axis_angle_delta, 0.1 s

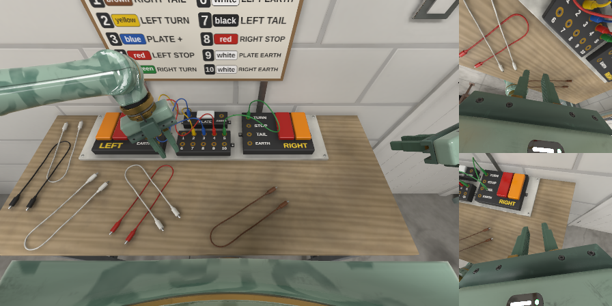R 388 -404 211, 56 25 -79, 42 -91 1, 26. L 403 158 158, -20 -26 -95, 42 -89 16, 26. Base. Head 0 57. Camera 108 0 604, 54 0 -84, 0 -100 0

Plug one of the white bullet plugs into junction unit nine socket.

right position: 0.0 0.0 0.0
left position: -2.7 0.2 -0.2; rotation: -0.33 0.88 0.33 9.1
base: 0.0 0.0 0.0
